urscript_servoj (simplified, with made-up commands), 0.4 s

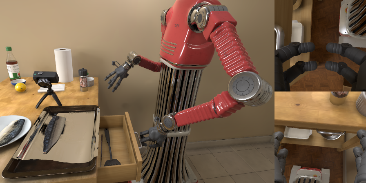R joints -9 8 -27 123 -12 -73 111, 427 -111 200, 67 7 -74, 12 -99 1, 126, tips 18 -74 147, 18 74 147, -18 74 147, -18 -74 147. L joints -4 59 -60 103 -157 19 -123, 247 251 1, 33 -41 -85, -94 -4 -35, 17, tips 18 17 131, 18 -17 131, -18 -12 130, -18 17 131. Torso joints 622. Camera 483 948 610, -21 -90 -39, -98 20 7
right: servoj([-0.1495, 0.1371, -0.4631, 2.1519, -0.2153, -1.2655, 1.9383])
right: rq_move(0)
right: set_thumb([0.018, -0.074, 0.147])
right: set_index([0.018, 0.074, 0.147])
right: set_middle([-0.018, 0.074, 0.147])
right: set_ring([-0.018, -0.074, 0.147])
left: servoj([-0.0645, 1.0307, -1.0452, 1.8040, -2.7431, 0.3272, -2.1399])
left: rq_move(220)
left: set_thumb([0.018, 0.017, 0.131])
left: set_index([0.018, -0.017, 0.131])
left: set_middle([-0.018, -0.012, 0.130])
left: set_ring([-0.018, 0.017, 0.131])
set_torso([0.622])

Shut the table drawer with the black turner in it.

right: servoj([-0.1454, 0.1363, -0.4620, 2.1473, -0.2127, -1.2659, 1.9375])
right: set_thumb([0.018, -0.073, 0.147])
right: set_index([0.018, 0.074, 0.146])
right: set_ring([-0.018, -0.073, 0.147])
left: servoj([0.3075, 0.9809, -1.2861, 1.6574, -2.3864, 0.3426, -2.3342])
left: set_thumb([0.018, 0.016, 0.131])
left: set_index([0.018, -0.016, 0.130])
left: set_middle([-0.018, -0.020, 0.132])
left: set_ring([-0.018, 0.016, 0.130])
